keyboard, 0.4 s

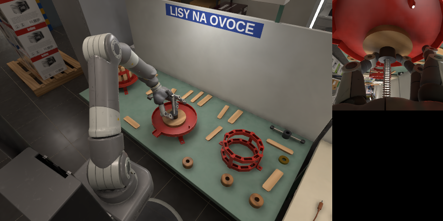R -20 814 801, 45 86 -23, 46 -1 89, 38, tips 0 -33 176, 30 98 175, 0 29 178, -30 98 175. Base. Camera 926, -5 70 71, 100 7 0

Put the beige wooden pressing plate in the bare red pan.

> d1 f2 z8 thumb 0 -23 5 middle 0 32 10
